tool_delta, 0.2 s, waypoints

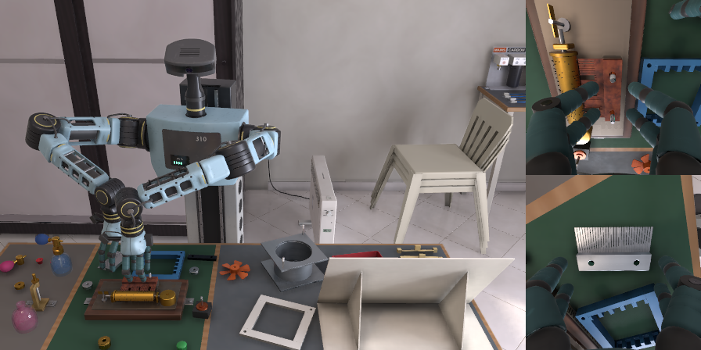R -436 901 1245, 0 100 0, 40 0 92, 104, tips 18 -61 131, 19 60 132, -19 61 131, -19 -60 131. L -343 856 1106, 0 100 1, 0 -1 100, 32, tips 19 24 131, 19 -24 131, -19 -24 131, -19 24 131. Base. Camera 1733, 0 45 89, 100 0 0

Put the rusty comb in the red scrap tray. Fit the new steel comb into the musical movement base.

R500501519500500500501t500500500i500500500m500499500r500500500 L500500520500500499500t500500500i500500500m500500500r500500500 B500500500
